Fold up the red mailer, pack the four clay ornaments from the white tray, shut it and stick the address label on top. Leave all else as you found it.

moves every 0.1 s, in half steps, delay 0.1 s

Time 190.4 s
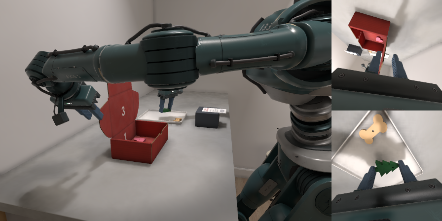C516 R496578529484598514436500423057e570494543 L444551405522571567404505527028e499505336

R479480396500486500500e451484472
R479480396498486500500e448486469
R479480396498486500500e447488465
R479482396500486500500e446490461
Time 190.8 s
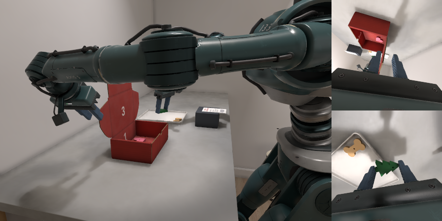C516 R491573507483598512444500417057e560492537 L444551405522571567404505527028e499505336

R479482398500486500500e445492455
R479480396498486500500e446490451
R479480398498486500500e447492446
R479482398500486500500e448494442
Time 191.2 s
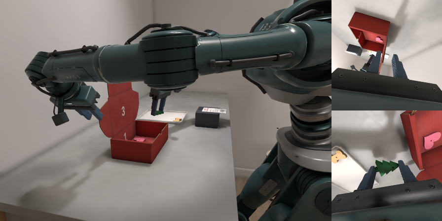C516 R486569484481598510453500412057e548489527 L444551405522571567404505527028e499505336

R481486398500486500500e449498438
R483490395498486500500e453502435
R485494397498486500500e456502430
R487496394500486500500
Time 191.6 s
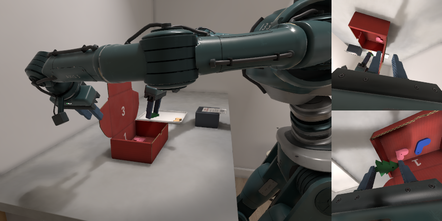C516 R482566462481598508463500407057e537489514 L444551405522571567404505527028e499505336

R487496394500486500500
R488496400498486500500
R493498440
R498500480
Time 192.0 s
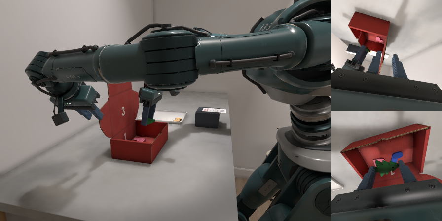C516 R479565439480598506473500404057e528490497 L444551405522571567404505527028e499505336

R500500500500498502497
hold
R500500502500500500500
hold
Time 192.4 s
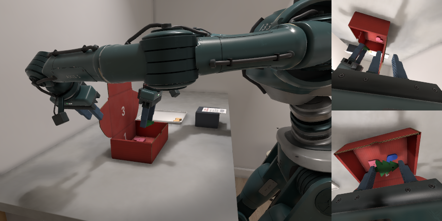C516 R479565436479598505475500403057e528491495 L444551405522571567404505527028e499505336

hold
hold
R502542498e496514491
R505584497
R505598497
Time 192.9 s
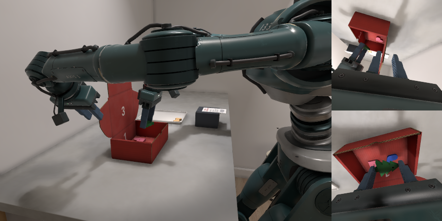C516 R479569436480598505474500403057e527492495 L444551405522571567404505527028e499505336

R502588498
R500564500
R502540500500500500511
R502518500
